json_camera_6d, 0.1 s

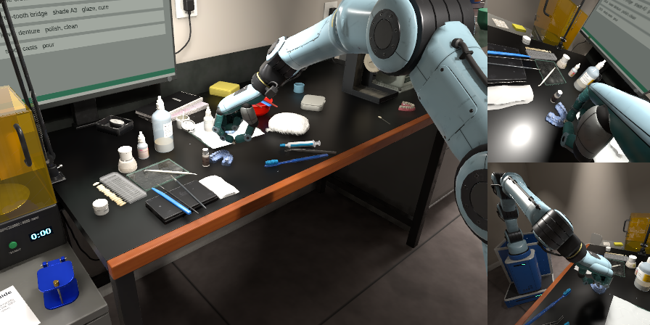R -24 -54 1072, 0 86 50, -98 -10 16, 0, tips 21 46 128, 22 66 130, 8 53 80, -12 49 72, -26 48 65. Camera 542, 1 -86 -50
{"arm": {"position": [-0.024, -0.054, 1.072], "rotation": [-0.184, 0.495, -0.849, -0.983, -0.097, 0.156], "gripper": 0.000, "thumb": [0.021, 0.046, 0.128], "index": [0.022, 0.066, 0.130], "middle": [0.008, 0.053, 0.080], "ring": [-0.012, 0.049, 0.072], "little": [-0.026, 0.048, 0.065]}}

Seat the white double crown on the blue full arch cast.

{"arm": {"position": [-0.040, -0.027, 1.068], "rotation": [-0.184, 0.496, -0.849, -0.983, -0.097, 0.156], "gripper": 0.000, "thumb": [0.021, 0.048, 0.126], "index": [0.022, 0.064, 0.129], "middle": [0.008, 0.053, 0.081], "ring": [-0.013, 0.050, 0.071], "little": [-0.025, 0.048, 0.064]}}
